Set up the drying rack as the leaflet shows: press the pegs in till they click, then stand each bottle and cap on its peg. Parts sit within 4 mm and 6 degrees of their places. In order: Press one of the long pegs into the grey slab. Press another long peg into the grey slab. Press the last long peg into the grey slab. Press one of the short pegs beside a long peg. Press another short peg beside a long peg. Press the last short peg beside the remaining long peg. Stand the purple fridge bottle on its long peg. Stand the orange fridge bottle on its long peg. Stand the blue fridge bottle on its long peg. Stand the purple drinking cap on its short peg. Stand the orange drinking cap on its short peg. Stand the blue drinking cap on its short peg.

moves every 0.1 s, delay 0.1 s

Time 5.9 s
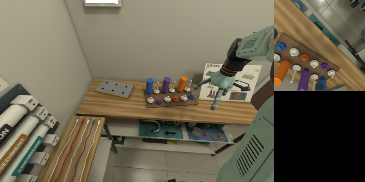C545 R599608347501600500402501479142t500418647i571541647m429541647e561515275 E488545

hold
E499510
E496533
E492559
E490572
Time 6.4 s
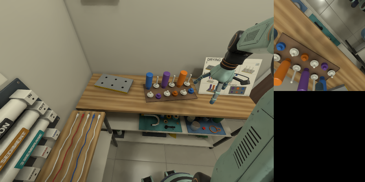C549 R598607349501600500402501479142t500418647i571541647m429541647e560514277 E488550

E491562
hold
hold
hold
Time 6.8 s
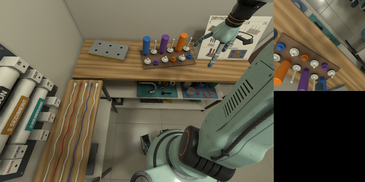C563 R594602356501600500403501475142t500418647i571541647m429541647e559509282 E486563

hold
hold
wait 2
R495502502500503500500t500511500i491495500m509495500
R488504504500505500500t500512500i490494500m510494500
